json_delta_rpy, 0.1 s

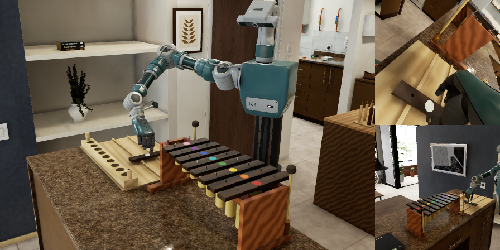R 309 -421 57, 0 0 -100, 48 88 0, 23, tips 15 20 124, 15 73 125, 6 43 74, -10 40 66, -22 39 59. Base. Camera 1519 431 663, -83 -45 -32, -48 88 1

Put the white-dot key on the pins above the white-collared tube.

{"arm": {"position": {"x": -0.8, "y": -0.9, "z": -7.7}}}
